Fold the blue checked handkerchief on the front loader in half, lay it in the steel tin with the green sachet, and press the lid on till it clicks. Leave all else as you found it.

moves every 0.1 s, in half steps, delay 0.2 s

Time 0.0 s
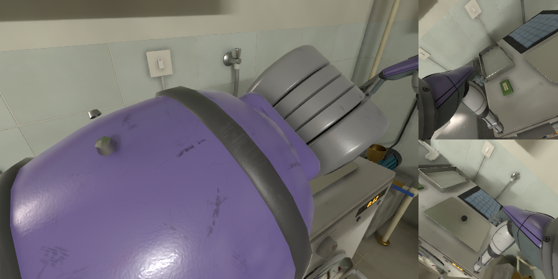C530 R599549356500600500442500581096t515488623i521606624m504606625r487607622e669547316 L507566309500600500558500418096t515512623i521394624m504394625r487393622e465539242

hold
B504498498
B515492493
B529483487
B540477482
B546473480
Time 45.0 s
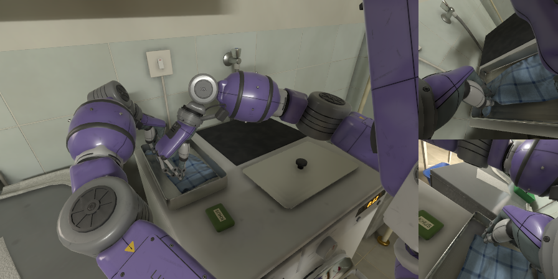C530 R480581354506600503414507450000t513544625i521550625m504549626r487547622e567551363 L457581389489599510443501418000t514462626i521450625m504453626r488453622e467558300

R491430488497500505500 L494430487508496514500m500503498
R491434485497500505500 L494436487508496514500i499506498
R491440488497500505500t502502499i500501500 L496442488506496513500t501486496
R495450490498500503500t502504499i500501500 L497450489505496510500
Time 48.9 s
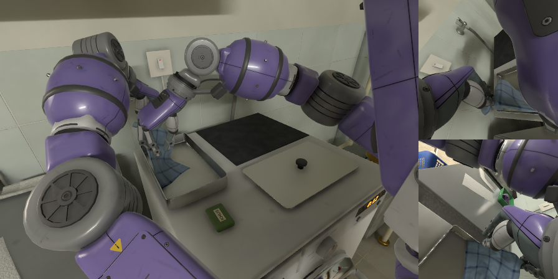C530 R470566355485596524412498453021t514528625i523565627m503564626r487563622e569539359 L455560385474595516447500415000t514462626i521450626m504452626r488453622e467547295

R472536523531504522500i499501499e505518515
R475542525521502515500e499526513
R479548530512502507500t500501500e495526509
R495544535505502503500i500499500e503524514
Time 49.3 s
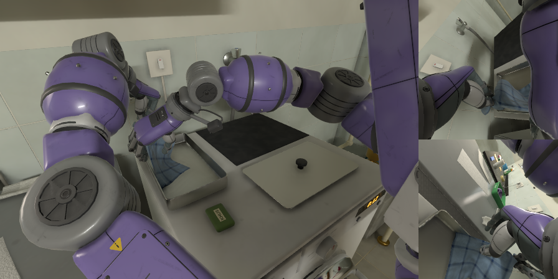C530 R464573361472584547410495456038t515520624i521573626m504572625r487573622e570542362 L455560385474595516447500415000t514462626i521450626m504452626r488453622e467547295

R514534534
R532518532
R540508527
R528502515
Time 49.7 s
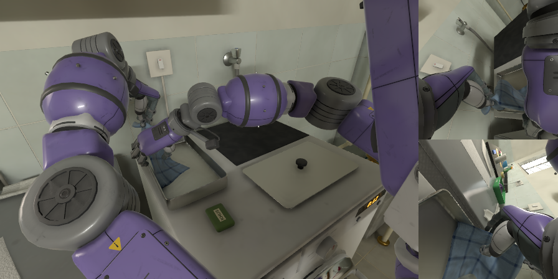C530 R464581368471582550410495457036t515521624i521572626m504573625r487573622e573546366 L455560385474595516447500415000t514462626i521450626m504452626r488453622e466547295

hold
hold
hold
hold
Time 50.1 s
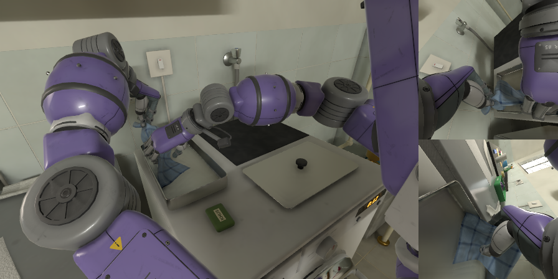C530 R469581370471582550410494456036t515521624i521572626m504573625r487573622e577546368 L455560385474595516447500415000t514462626i521450626m504452626r488453622e466547295

hold
R501508494t500503500i500496500m500498500r500496500
R504518486t500505500i500494500m500496500r500494500
R506524483t500505500i500494500m500496500
R505526480t500505500i500494500m500496500r500494500
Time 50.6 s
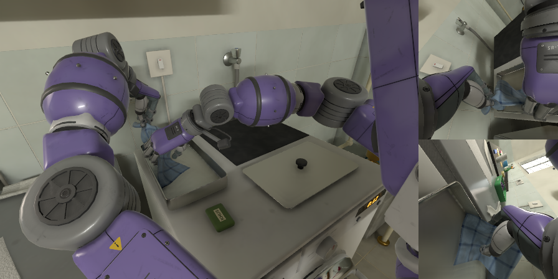C530 R469583369471582550410495456032t515523624i521569626m504571625r487570622e577547368 L455560385474595516447500415000t514462626i521450626m504452626r488453622e466547295

R505524480t500505500i500494500m500496500r500494500
R505520484t500505500i500494500m500496500r500494500e502500501
R502512492t500504500i500494500m500496500r500494500e503496499
R500504496t500504500i500494500m500496500r500494500
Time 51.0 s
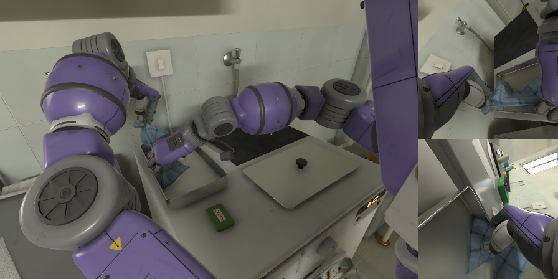C530 R470588365471582550410495457019t515529624i521562626m504566625r487562622e578547369 L455560385474595516447500415000t514462626i521450626m504452626r488453622e467547295

Rt500505500i500494500m500496500r500494500
Rt500505500i500493499m500496500r500494500
Rt500505500i500493499m500495500r500494499
Rt500505500i500494499m500495500r500494499
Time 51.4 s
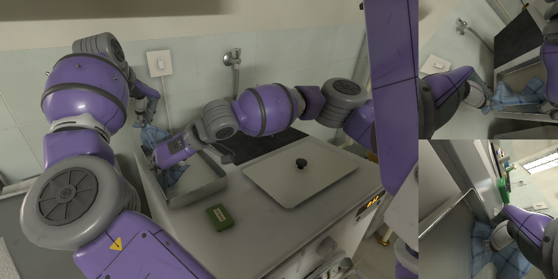C530 R470589365471582550410495456008t515535625i521554626m504561625r487555622e578547368 L455560385474595516447500415000t514462626i521450626m504452626r488453622e467547295

Rt500505500i500496499m500495500r500494500
Rt500506500i500496499m500495500
Rt500508499m500495500
Rt500509499m500495500
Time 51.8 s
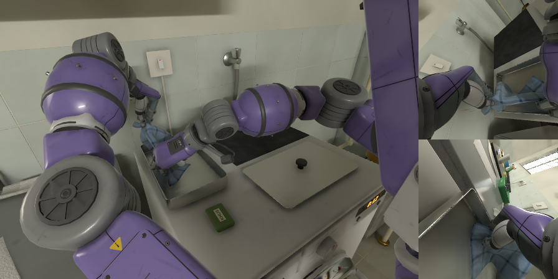C530 R470589365471582550410495456000t515537625i522551626m504555625r487549622e578547368 L455560385474595516447500415000t514462626i521450626m504452626r488453622e467547295

Rt500504499i499498500m500495500
Rm500494499
Rt501509497i499495498m500498498
Rt501515496i499493498m500498498
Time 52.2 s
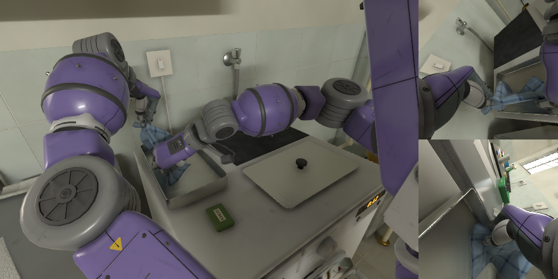C530 R470589365471582550410495456000t514537626i521551626m504551626r487548622e578547368 L455560385474595516447500415000t514462626i521450626m504452626r488453622e467547295

Rt502519494i499492497m500497498
Rt502519494
hold
hold
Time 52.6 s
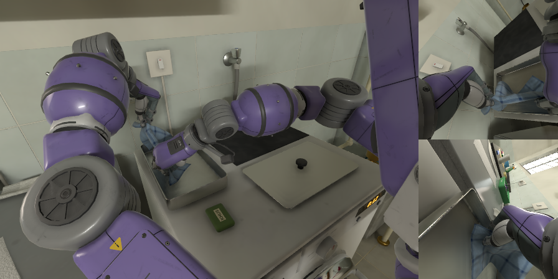C530 R470589365471582550410495456000t514539626i521552626m503552626r487548622e578547368 L455560385474595516447500415000t514462626i521450626m504452626r488453622e467547295

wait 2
R501498498498500499500
R505484489490498494500
R508468479482496487500t502517495
R511454471475496483500
R512446470472496481500
R510440473470496479500
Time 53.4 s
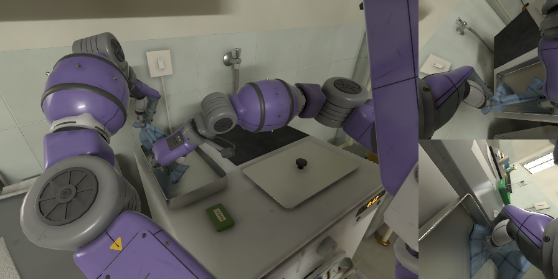C530 R472584361476588542411496455000t514539626i521552626m503552626r487547622e576545367 L455560385474595516447500415000t514462626i521450626m504452626r488453622e467547295

R507438476469494481500
R504434482468494480500
R502436489469496481500
R497442493473496483500
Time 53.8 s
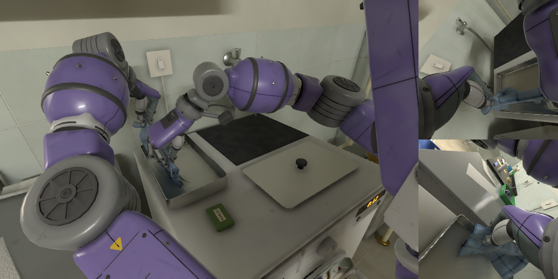C530 R474572355488597520412499452000t514539626i522552626m503552626r487547622e569543362 L455560385474595516447500415000t514462626i521450626m504452626r488453622e467547295

R498452496478496486500
R499472497486498492500t502516495
R500492500
hold
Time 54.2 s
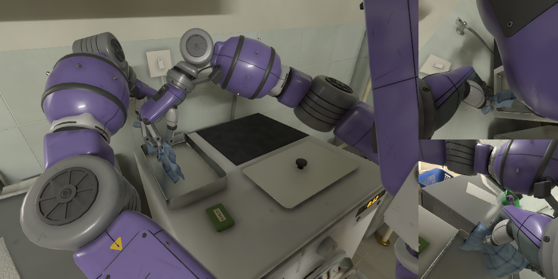C530 R474560352499600501414499449000t514539626i522552626m503552626r487547622e559541352 L455560385474595516447500415000t514462626i521450626m504452626r488453622e467547295

hold
hold
hold
hold
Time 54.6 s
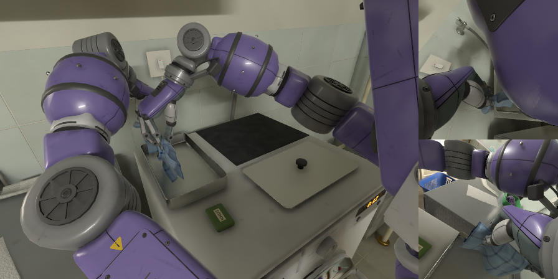C530 R475560352500600500414500450000t514539626i522552626m503552626r487547622e559541351 L455560385474595516447500415000t514462626i521450626m504452626r488453622e467547295

hold
hold
hold
hold
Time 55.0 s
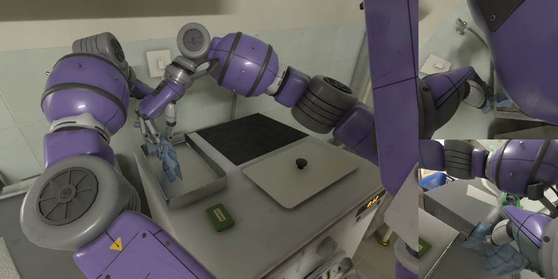C530 R475560353500600500414500450000t514539626i522552626m503552626r487547622e559541351 L455560385474595516447500415000t514462626i521450626m504452626r488453622e467547295

hold
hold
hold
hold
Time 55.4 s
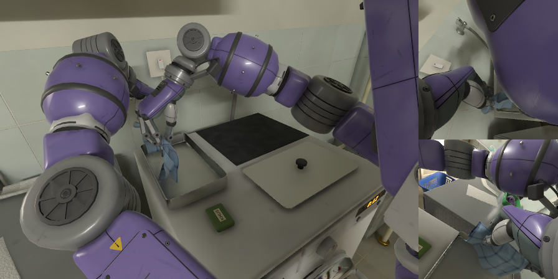C530 R475560353500600500414500450000t514539626i522552626m503552626r487547622e559541351 L455560385474595516447500415000t514462626i521450626m504452626r488453622e467547295

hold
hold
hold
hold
